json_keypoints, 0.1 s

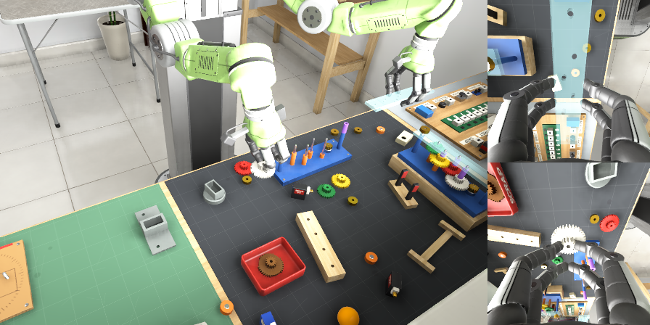R 482 -87 141, 0 27 -96, -100 1 0, 14, tips 19 -14 146, 18 15 146, -18 5 143, -18 -7 143. L 427 397 148, 0 -1 -100, -100 1 0, 38, tips 19 26 146, 18 -27 146, -18 -27 145, -18 27 145. Base. Camera 954 -455 688, -61 39 -69, 49 87 6
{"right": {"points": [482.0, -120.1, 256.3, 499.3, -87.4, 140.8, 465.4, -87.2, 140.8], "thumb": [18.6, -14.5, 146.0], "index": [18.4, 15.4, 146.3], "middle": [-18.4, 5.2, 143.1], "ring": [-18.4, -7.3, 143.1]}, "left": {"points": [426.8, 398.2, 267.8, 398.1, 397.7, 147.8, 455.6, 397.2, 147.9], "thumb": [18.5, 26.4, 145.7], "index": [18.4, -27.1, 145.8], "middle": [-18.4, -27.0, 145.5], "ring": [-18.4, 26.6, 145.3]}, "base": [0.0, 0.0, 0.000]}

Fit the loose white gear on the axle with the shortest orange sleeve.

{"right": {"points": [481.9, -121.3, 256.2, 492.3, -88.3, 140.9, 472.3, -88.2, 140.8], "thumb": [18.6, -5.0, 142.1], "index": [18.4, 1.0, 140.8], "middle": [-18.4, -0.2, 140.6], "ring": [-18.4, -1.3, 141.1]}, "left": {"points": [426.7, 397.0, 268.6, 405.4, 396.7, 148.6, 448.1, 396.3, 148.6], "thumb": [18.5, 3.6, 136.8], "index": [18.4, 7.3, 131.0], "middle": [-18.4, 6.7, 131.9], "ring": [-18.4, -7.3, 130.4]}, "base": [0.9, 25.7, 0.000]}
